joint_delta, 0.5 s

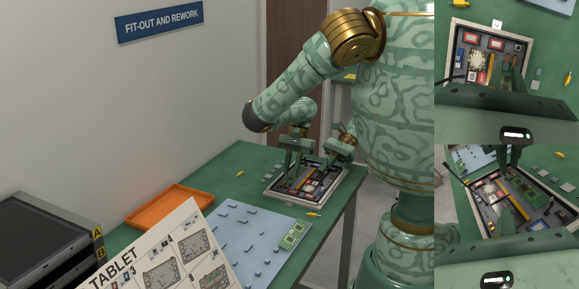R joints 30 4 -60 53 -101 67 -118, 330 104 33, -27 83 -49, 95 31 0, 0. L joints 37 33 -71 93 95 -131 56, 313 232 56, -27 33 -90, 76 65 1, 21. Torso joints 479. Base. Camera -778 769 717, 88 -23 -41, -28 -96 -5

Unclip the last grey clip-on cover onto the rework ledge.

R500498497493495497502500 L492493503484480515481500 B500500500
